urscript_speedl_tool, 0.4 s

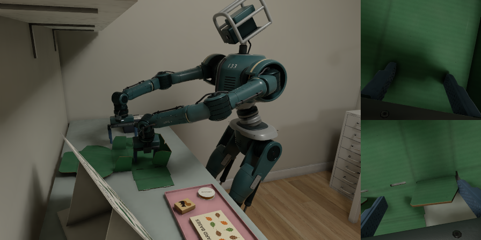R -274 477 1158, 4 100 -1, -95 3 -30, 110. L -152 514 1031, -11 93 36, 95 0 30, 75. Base. Camera 532, 0 30 95, 100 -2 0

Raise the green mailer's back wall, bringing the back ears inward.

speedl(in_tool([0.000, -0.075, -0.059, 0.18, 0.01, -0.01]), a=5) # right
rq_move(1) # right
speedl(in_tool([0.000, 0.000, 0.000, 0.00, 0.00, 0.00]), a=5) # left
rq_move(79) # left
set_base([0.000, 0.000, 0.000])
